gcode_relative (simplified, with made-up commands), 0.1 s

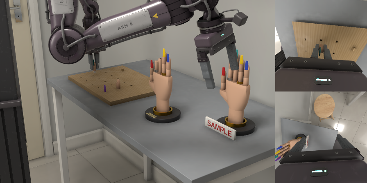R 449 -365 1025, 23 -8 -97, -85 -51 -16, 110. L 297 563 813, 1 0 -100, 97 24 1, 16. Base. Camera -64 -1261 1346, 28 90 -34, 95 -31 -2

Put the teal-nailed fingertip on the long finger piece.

T2 G91 G1 X5.6 Y-20.9 Z9.0 A0.0 B0.0 C0.0 S0.0
